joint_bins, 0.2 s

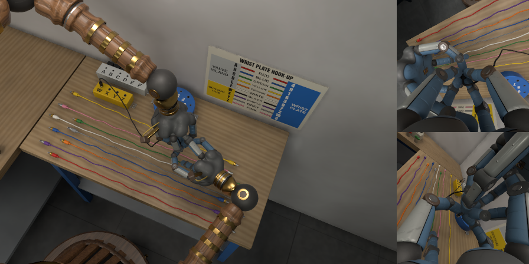R joints 75 11 -70 99 90 -88 13, 594 -81 190, 12 98 -17, 99 -12 0, 7, tips 0 -14 163, 115 0 177, -1 12 161, -124 0 174. L joints 19 95 -112 104 93 -55 30, 595 -84 216, -2 -22 -97, -61 77 -16, 8, tips 0 15 178, 14 -1 180, 0 -12 179, -13 0 179. Torso joints 510. Base. Camera 214 -379 1243, 39 23 -89, 59 -81 5

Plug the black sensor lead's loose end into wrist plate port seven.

128 128 128 128 128 128 128 0 128 121 134 128 128 128 127 137 135 132 128 131 128 128 128 128 128 128 128 0 128 128 128 128 128 128 128 128 128 128 128 128 128 128 128 128
